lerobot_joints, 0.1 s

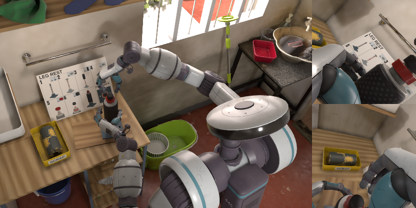R joints 82 15 -58 84 71 -78 4, 725 150 1155, -12 3 -99, 53 85 -4, 40, tips 21 26 152, 31 87 154, 6 86 154. L joints 13 21 -20 114 -31 -40 135, 710 164 996, 82 -54 -17, -55 -84 1, 87, tips 26 -3 154, 31 -111 155, 6 -111 154. Torso joints 549. Base. Camera -284 595 2348, 52 -39 -76, -52 -85 8
{"right_j1.pos": 81.5, "right_j2.pos": 14.7, "right_j3.pos": -57.9, "right_j4.pos": 84.5, "right_j5.pos": 71.0, "right_j6.pos": -78.4, "right_j7.pos": 4.3, "right_grip.pos": 34, "right_thumb_x.pos": 21.5, "right_thumb_y.pos": 25.7, "right_thumb_z.pos": 152.5, "right_index_x.pos": 30.6, "right_index_y.pos": 86.8, "right_index_z.pos": 154.1, "right_middle_x.pos": 5.9, "right_middle_y.pos": 85.7, "right_middle_z.pos": 153.8, "left_j1.pos": 13.5, "left_j2.pos": 20.9, "left_j3.pos": -19.6, "left_j4.pos": 114.2, "left_j5.pos": -31.2, "left_j6.pos": -40.2, "left_j7.pos": 134.7, "left_grip.pos": 73, "left_thumb_x.pos": 26.2, "left_thumb_y.pos": -3.2, "left_thumb_z.pos": 153.5, "left_index_x.pos": 31.0, "left_index_y.pos": -110.6, "left_index_z.pos": 154.7, "left_middle_x.pos": 6.3, "left_middle_y.pos": -110.6, "left_middle_z.pos": 154.3, "t1.pos": 548.6, "forward.pos": 0.0, "left.pos": 0.0, "turn_left.pos": 0.0}

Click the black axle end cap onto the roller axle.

{"right_j1.pos": 77.9, "right_j2.pos": 19.5, "right_j3.pos": -55.5, "right_j4.pos": 91.9, "right_j5.pos": 68.0, "right_j6.pos": -72.4, "right_j7.pos": 5.7, "right_grip.pos": 49, "right_thumb_x.pos": 21.5, "right_thumb_y.pos": 16.2, "right_thumb_z.pos": 153.1, "right_index_x.pos": 30.2, "right_index_y.pos": 98.1, "right_index_z.pos": 154.7, "right_middle_x.pos": 5.9, "right_middle_y.pos": 98.2, "right_middle_z.pos": 154.3, "left_j1.pos": 10.3, "left_j2.pos": 23.3, "left_j3.pos": -18.3, "left_j4.pos": 118.0, "left_j5.pos": -30.3, "left_j6.pos": -40.6, "left_j7.pos": 135.2, "left_grip.pos": 87, "left_thumb_x.pos": 22.2, "left_thumb_y.pos": 5.9, "left_thumb_z.pos": 153.5, "left_index_x.pos": 30.1, "left_index_y.pos": -120.5, "left_index_z.pos": 154.7, "left_middle_x.pos": 5.8, "left_middle_y.pos": -121.1, "left_middle_z.pos": 154.3, "t1.pos": 548.1, "forward.pos": -0.1, "left.pos": 0.0, "turn_left.pos": 0.0}
